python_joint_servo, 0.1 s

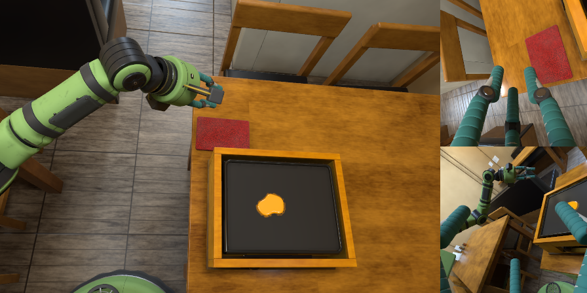R joints 22 36 5 94 -64 82 -43, 495 -191 337, 22 97 -7, 93 -23 -29, 102. L joints 37 39 -19 88 53 -69 152, 645 283 207, 64 -28 -72, -60 -76 -24, 30. Torso joints 747. Camera 356 87 773, 36 16 -92, 70 -70 15
right.servo_j([0.392, 0.622, 0.079, 1.647, -1.115, 1.429, -0.753])
right.gripper.move(0.102)
left.servo_j([0.652, 0.675, -0.333, 1.544, 0.921, -1.210, 2.646])
left.gripper.move(0.030)
torso.move(0.747)

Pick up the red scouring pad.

right.servo_j([0.392, 0.622, 0.080, 1.645, -1.113, 1.431, -0.754])
left.servo_j([0.856, 0.480, -0.491, 1.228, 0.709, -1.231, 2.700])
